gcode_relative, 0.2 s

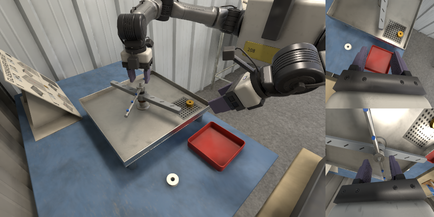R 629 -206 208, 0 0 -100, -63 78 0, 46. L 553 86 232, 18 -68 -71, -97 -26 0, 60. Camera 895 267 506, -47 -60 -64, -77 63 -3

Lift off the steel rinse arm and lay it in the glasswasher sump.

T1 G91 G1 X2.2 Y-1.2 Z-21.6 A0.0 B0.0 C-0.4 S45.9
